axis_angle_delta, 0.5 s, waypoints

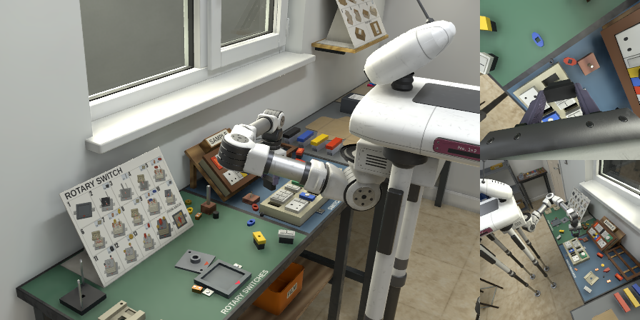R 615 -215 134, 0 0 -100, 91 -41 0, 54. Base. Camera -72 1303 971, 43 -80 -42, -88 -48 3

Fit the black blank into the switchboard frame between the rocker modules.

position: -3.3 -8.8 -1.3; rotation: -0.02 -0.02 1.00 17.5; gripper: 4.4
base: 0.0 0.0 0.0
